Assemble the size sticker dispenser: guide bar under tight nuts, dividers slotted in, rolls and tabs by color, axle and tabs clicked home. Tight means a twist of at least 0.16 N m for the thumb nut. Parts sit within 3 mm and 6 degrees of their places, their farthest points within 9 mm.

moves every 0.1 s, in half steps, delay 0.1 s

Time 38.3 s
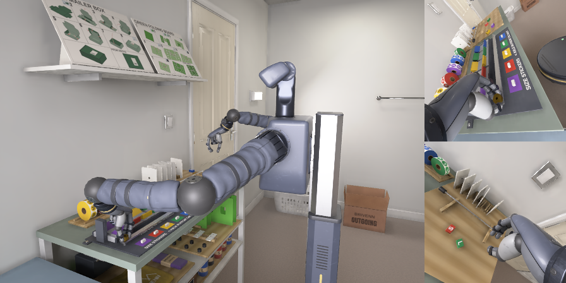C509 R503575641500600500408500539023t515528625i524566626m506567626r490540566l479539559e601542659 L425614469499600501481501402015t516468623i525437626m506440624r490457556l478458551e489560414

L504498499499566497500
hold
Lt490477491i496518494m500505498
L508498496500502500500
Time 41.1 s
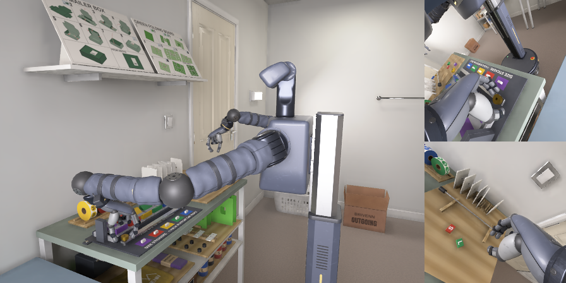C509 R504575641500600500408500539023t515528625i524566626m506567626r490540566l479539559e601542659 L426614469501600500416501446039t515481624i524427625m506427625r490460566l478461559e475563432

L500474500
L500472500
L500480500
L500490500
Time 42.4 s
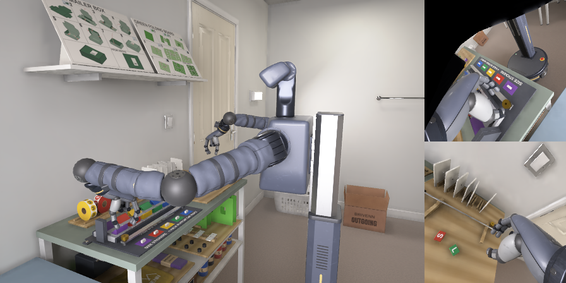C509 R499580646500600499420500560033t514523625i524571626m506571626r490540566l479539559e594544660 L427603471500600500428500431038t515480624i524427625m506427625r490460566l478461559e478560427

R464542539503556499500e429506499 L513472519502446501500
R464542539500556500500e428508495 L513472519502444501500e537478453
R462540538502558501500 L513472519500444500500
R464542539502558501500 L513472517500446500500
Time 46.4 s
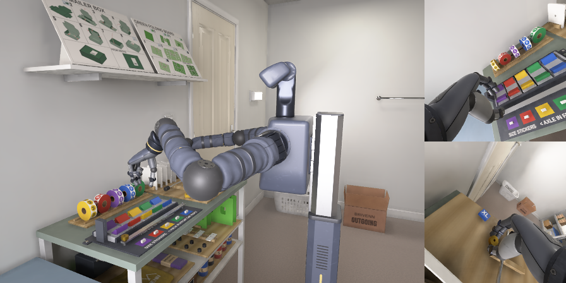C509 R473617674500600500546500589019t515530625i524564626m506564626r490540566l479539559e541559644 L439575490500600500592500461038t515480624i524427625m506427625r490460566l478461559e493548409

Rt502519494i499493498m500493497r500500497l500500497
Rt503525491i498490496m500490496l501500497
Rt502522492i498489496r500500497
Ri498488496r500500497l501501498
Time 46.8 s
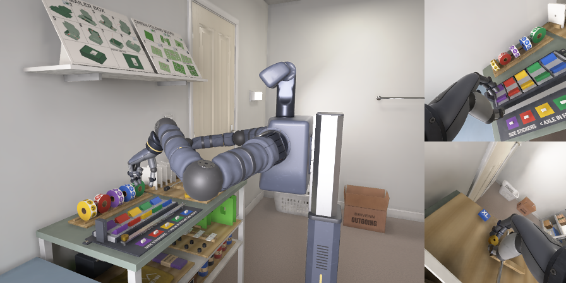C509 R473617674500600500546500589016t515532624i524564626m506564625r490540563l479539557e541559644 L439575490500600500592500461038t515480624i524427625m506427625r490460566l478461559e493548409

Rl501501498
Rr500500497l500500498
Rl500500498
R501490498500498500500r500501497l500500498
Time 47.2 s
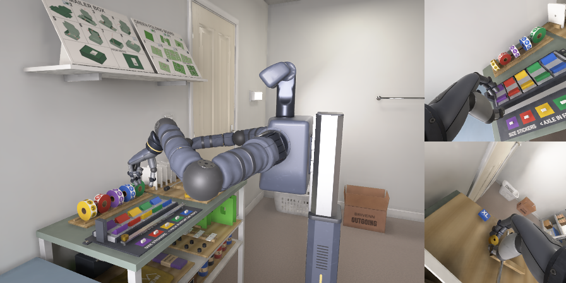C509 R473617674500600500546500589016t515533624i525564625m506564625r490540560l479540555e541559644 L439575490500600500592500461038t515480624i524427625m506427625r490460566l478461559e493548409

R502472494
R501454473500488500500t503520493r500501498l500501498
R497446440500470500500
R494452410500456500500
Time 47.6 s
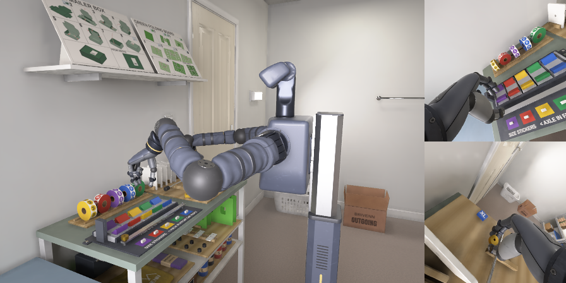C509 R472610670500600500540500592016t515532624i525564625m506564625r490541557l478541552e542556646 L439575490500600500592500461038t515480624i524427625m506427625r490460566l478461559e493548409

R496464393500450500500r500501499l500501499
R496478387500448500500
R494488386500446500500
R494494386498444499500
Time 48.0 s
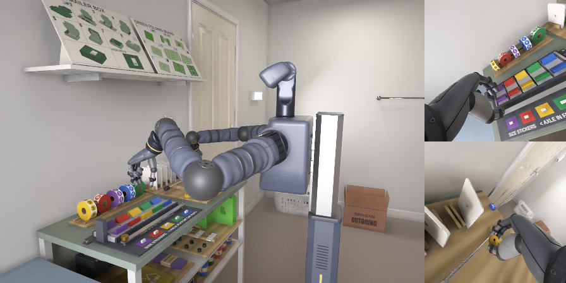C509 R471603647500600501503499600016t515532624i525564625m506563625r490542556l478542551e547553649 L439575490500600500592500461038t515480624i524427625m506427625r490460566l478461559e493548409

R494496386498444499500
R494500386500446500500
R492502386500446500500
R493504384498446499500
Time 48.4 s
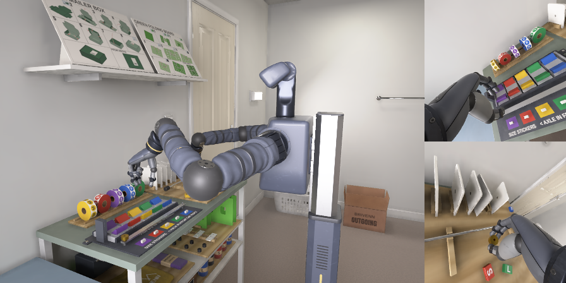C509 R470603622499600501463499593016t515532624i525564625m506563625r490542556l478542551e545553648 L439575490500600500592500461038t515480624i524427625m506427625r490460566l478461559e493548409

R494506386498446499500e475514481
R496508387498446499500e472512478
R496508387500446500500e467506474
R494508386500446500500
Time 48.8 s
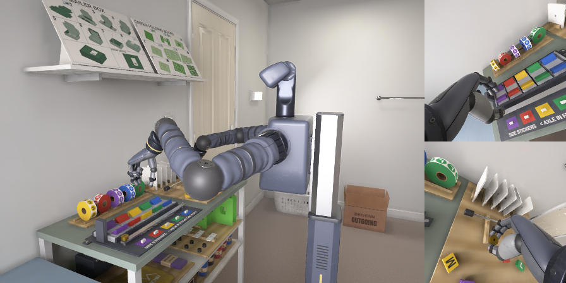C509 R469604598500600500429500571016t515532624i525564625m506563625r490542556l478542551e539555643 L439575490500600500592500461038t515480624i524427625m506427625r490460566l478461559e493548409

R494510386498446499500
R494512386498446499500
R494512386499446502500 L500500500
R495512389499446502500
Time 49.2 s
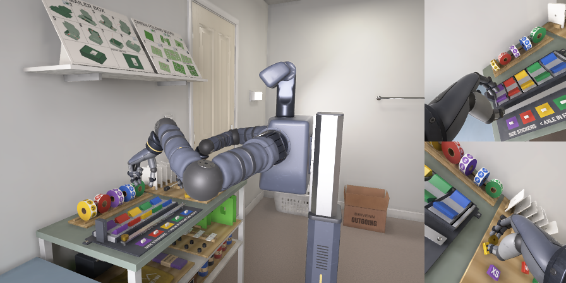C509 R467607573500600500407500537016t515532624i525564625m506563625r490542556l478542551e531556636 L439575490500600500592500461038t515480624i524427625m506427625r490460566l478461559e493548409

R496512393498448499500
R494512410498456499500
R497510434500468500500
R499506460500480500500
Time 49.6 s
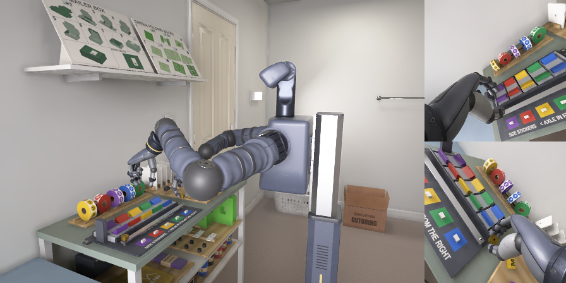C509 R466609552500600501400500502016t515532624i525564625m506563625r490542556l478542551e523557627 L439575490500600500592500461038t515480624i524427625m506427625r490460566l478461559e493548409

R498502480497490501500
R500500494
R501500498
R500498500500500500500
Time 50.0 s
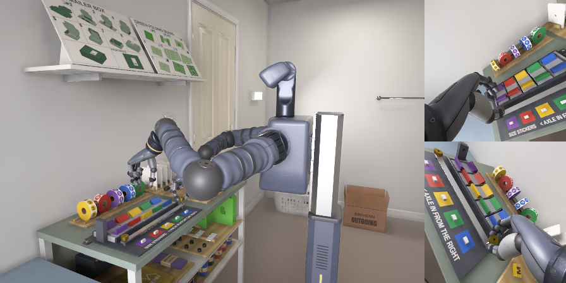C509 R466610547500600500400500495016t515532624i525564625m506563625r490542556l478542551e521557625 L439575490500600500592500461038t515480624i524427625m506427625r490460566l478461559e493548408

hold
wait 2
R504506501501500498500
R506510500501500496500
R504512499
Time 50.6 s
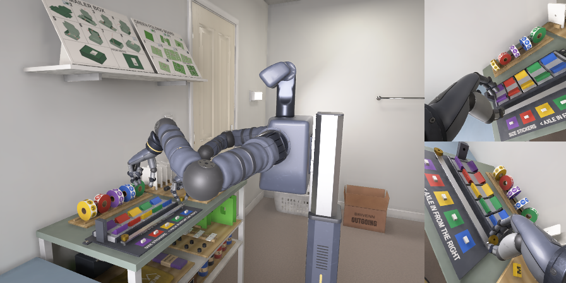C509 R467611548501600500400501495016t515532624i525564625m506563625r490542556l478542551e521557625 L439575490500600500592500461038t515480624i524427625m506427625r490460566l478461559e493548408

R502512501
R502512501
R502510501500504500500
R500506500500528500500
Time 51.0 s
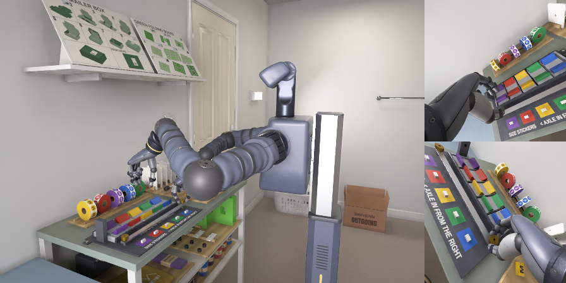C509 R467613548501600500400501495016t515532624i525564625m506563625r490542556l478542551e521559624 L439575490500600500592500461038t515480624i524427625m506427625r490460566l478461559e493548408

R501502498500558500500e477524454
R501502496501588498500
R499504496499608497500e451488412
R499504496500618500500e445446401
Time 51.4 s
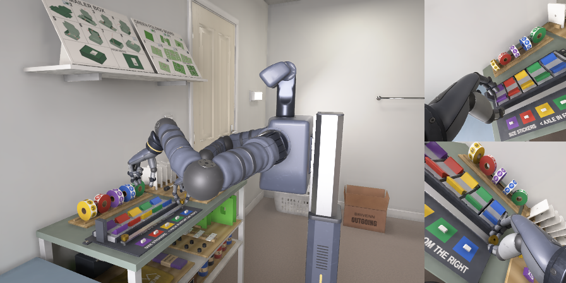C509 R467614547502600499410502543016t515532624i525564625m506563625r490542556l478542551e517563616 L439575490499600500592500461038t515480624i524427625m506427625r490460566l478461559e493548408

R499502497502620501500e455458401
R499502497503620499500e472492408
R499502497501612498500e481494420
R499502497500570500500
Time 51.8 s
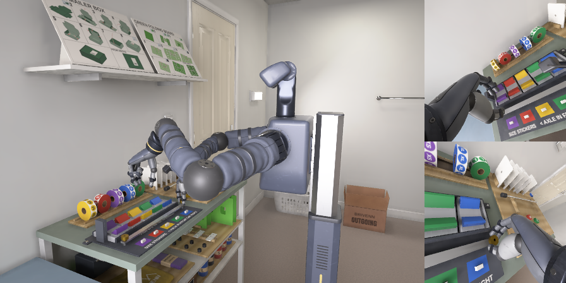C509 R467614547500600498474502597016t515532624i525564625m506563625r490542556l478542551e508556597 L439575490499600500592500461038t515480624i524427625m506427625r490460566l478461559e493548408

R501500498500526500500
hold
R500502500i497487496r500501499
Rt502516495i498490497m500493497r500501500
Rt501505498i499497499m500498499
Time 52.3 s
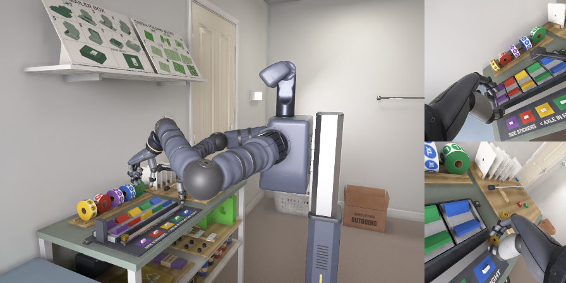C509 R466614547500600499495501600016t515532624i524564625m506563625r490543556l478542551e507555590 L439575490500600500592500461038t515480624i524427625m506427625r490460566l478461559e493548408

Rt500499500i500501500m500501500r500499500
Rt500498500i500502500m500502500r500499500
Rt500497500i500503500m500503500
Rt500496500i500504500m500504500
Rt500491500i500508500m500509500r500498503l500498504
Ri500506500m500506500r500499506l500499503
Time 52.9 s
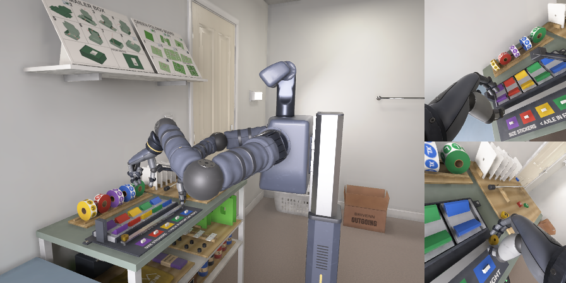C509 R466614547500600498495502600024t515528624i524568625m507567625r490542556l478542551e507555590 L439575490500600500592500461038t515480624i524427625m506427625r490460566l478461559e493548408

Rr500499505l501498505
Ri499500500l501499503
R499500502r500500502
R499500515502500501500r500500502l500500502
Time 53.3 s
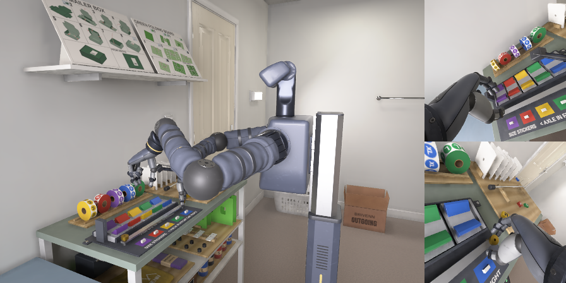C509 R466614547500600498495502600037t515521624i524574625m507573625r490540562l479539556e507555590 L439575490500600500592500461038t515480624i524427625m506427625r490460566l478461559e493548408

R497498528r500500502
R485498531502500501500r500500502l500500502
R474500527r500500502
R478500533t501505500l501500502
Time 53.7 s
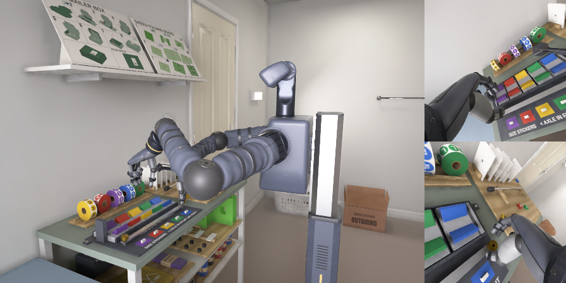C509 R465614551500600499494501600042t514516625i524573625m507573625r490540564l478539558e507554593 L439575490499600500592500461038t515480624i524427625m506427625r490460566l478461559e493548408

R495500540t501508499
R517500537t499509499
R533500526t496509499
R540500501
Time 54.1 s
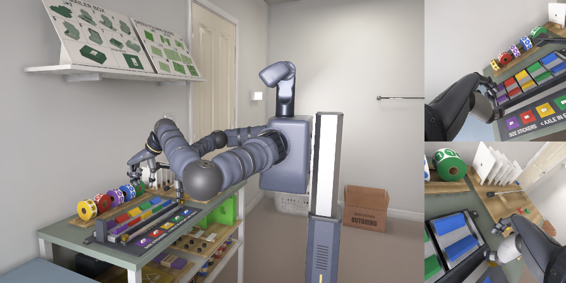C509 R463614558500600500495500600038t520520624i524573625m507573625r490540566l479539560e508553598 L439575490500600500592500461038t515480624i524427625m506427625r490460566l478461559e493548408

R536500480t495501500
R517500468t497498500e494494481
R498502461
R479500470t501495501
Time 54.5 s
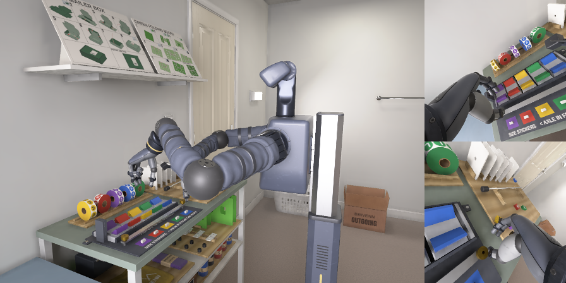C509 R470614555500600500495500600032t513526624i524573625m507573625r490540566l479539560e508554599 L439575490499600500592500461038t515480624i524427625m506427625r490460566l478461559e493548408

R468500483t504494501
R461500504t508494501
R465500524t510499501
R482500540t508504500
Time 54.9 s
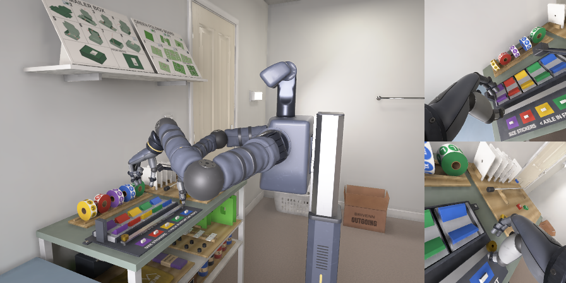C509 R465614551500600500494500600043t510515624i524573625m507573625r490540566l479539560e507553593 L439575489499600500592501461038t515480624i524427625m506427625r490460566l478461559e493548408

R504500544t505507500
R523500533t501509499
R537500517t496508499
R539500492t494504500
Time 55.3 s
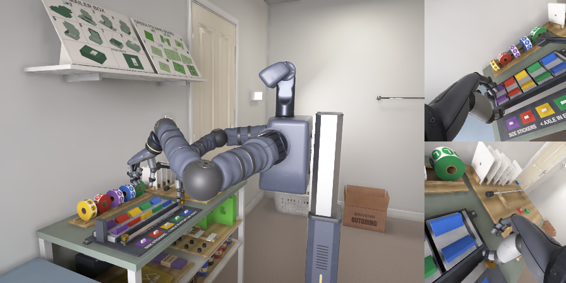C509 R464614558500600500495500600038t523520624i524573625m507573625r490540566l479539560e508552599 L439575490500600500592500461038t515480624i524427625m506427625r490460566l478461559e493548408

R529502472t492500500
R508502463t493496501
R490502461t495492501
R473500474t499490501
